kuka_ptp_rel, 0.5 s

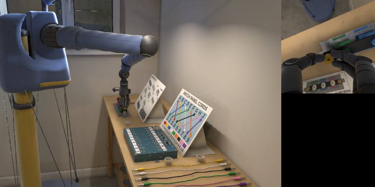R joints 88 44 -113 127 -71 -16 120, 537 -202 918, 0 0 -100, 63 78 0, 16, tips 0 -20 158, 15 15 158, -15 22 160. Torso joints 847. Base. Camera -225 -1920 1566, 45 85 -27, 89 -46 2

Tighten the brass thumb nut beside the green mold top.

PTP_REL {A1 -0.02, A2 -0.18, A3 0.06, A4 -0.10, A5 -0.02, A6 0.05, A7 0.09}
GRIP(26.9)
SET_thumb({thumb_x 0.0, thumb_y -14.7, thumb_z 5.0})
SET_index({index_x 0.0, index_y 8.4, index_z 0.8})
SET_middle({middle_x 0.0, middle_y 14.9, middle_z 4.6})
